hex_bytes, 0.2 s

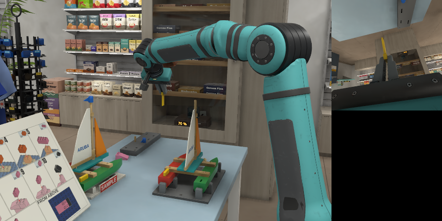R -9 241 1469, 24 71 67, -94 0 34, 7. Base. Camera 1258, 0 21 98, 100 -1 0

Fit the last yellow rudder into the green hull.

86E6A55BF80A7F2813FFF800800800
